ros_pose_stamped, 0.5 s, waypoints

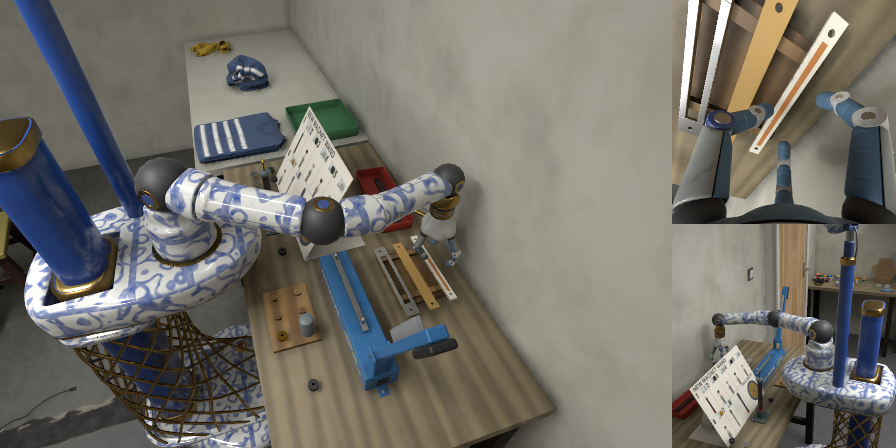R 668 -107 832, 1 0 -100, 100 0 1, 64, tips 0 -22 147, 42 25 147, -42 25 147. Base. Camera 219 -726 1642, 20 70 -69, 95 -30 -2
pose: {position: {x: 0.6682, y: -0.1068, z: 0.8325}, orientation: {x: 0.708, y: 0.706, z: 0.000, w: 0.003}}
gripper: {position: 0.0637}
thumb: {thumb_x: 0.0000, thumb_y: -0.0222, thumb_z: 0.1466}
index: {index_x: 0.0418, index_y: 0.0246, index_z: 0.1470}
middle: {middle_x: -0.0422, middle_y: 0.0245, middle_z: 0.1470}
base: {forward: 0.0000, left: 0.0000, turn_left: 0.000}

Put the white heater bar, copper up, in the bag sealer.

pose: {position: {x: 0.6688, y: -0.1065, z: 0.7914}, orientation: {x: 0.708, y: 0.706, z: 0.000, w: 0.004}}
gripper: {position: 0.0634}
thumb: {thumb_x: 0.0000, thumb_y: -0.0219, thumb_z: 0.1463}
index: {index_x: 0.0420, index_y: 0.0243, index_z: 0.1472}
middle: {middle_x: -0.0423, middle_y: 0.0243, middle_z: 0.1473}
